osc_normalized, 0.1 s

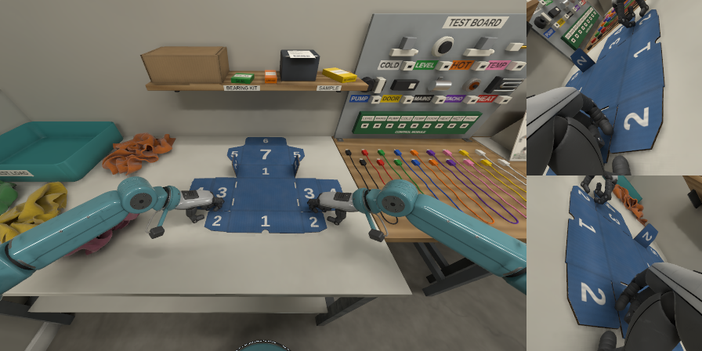R 499 -188 798, 11 10 -99, 55 82 14, 18, tips 16 24 106, 17 70 108, 6 43 74. L 506 174 798, 11 -10 -99, -53 83 -14, 18, tips 16 -23 106, 17 -70 107, 6 -44 75. Base. Head 0 44. Camera 182 0 1287, 72 0 -69, 0 -100 0

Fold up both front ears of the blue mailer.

[0.001, 0.021, 0.004, 0.000, 0.000, 0.000, 0.62, 0.001, 0.007, -0.001, 0.000, 0.000, 0.000, 0.000, 0.000, 0.000, -0.002, -0.015, -0.003, 0.000, 0.000, 0.000, 0.61, 0.000, 0.000, 0.000, 0.000, 0.000, 0.000, 0.000, 0.000, 0.000, 0.000, 0.000, 0.000, 0.000, 0.000]
